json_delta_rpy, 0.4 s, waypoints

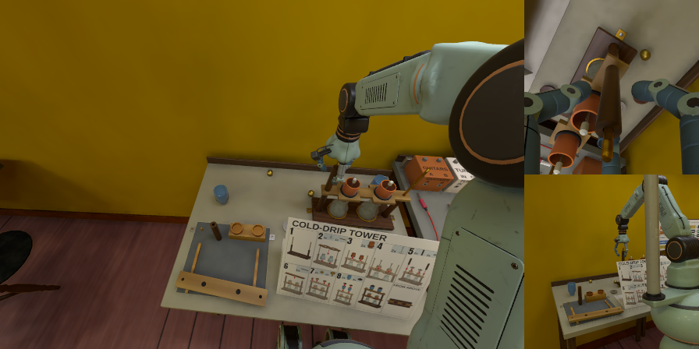R 484 39 994, -2 -3 -100, 100 1 -2, 45, tips 0 -30 147, 26 15 146, -27 15 146. Base. Head 6 52. Camera 48 218 1516, 61 6 -79, 10 -99 0

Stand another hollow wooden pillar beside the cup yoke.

{"arm": {"position": {"x": 5.1, "y": 9.6, "z": 50.1}, "grip": 0.32, "thumb": {"thumb_x": 0.0, "thumb_y": 0.1, "thumb_z": 0.0}, "index": {"index_x": -0.2, "index_y": 0.0, "index_z": 0.8}, "middle": {"middle_x": -0.2, "middle_y": 0.0, "middle_z": -0.1}}}
